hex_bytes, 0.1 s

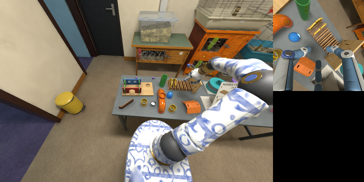R 440 568 522, -5 93 36, 96 -5 27, 48, tips 0 -32 147, 28 16 147, -28 16 147. Base. Camera 783, 0 81 58, 100 0 0

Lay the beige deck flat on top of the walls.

77C9287D87D083F8CBA9E800800800800800800800800800800800800
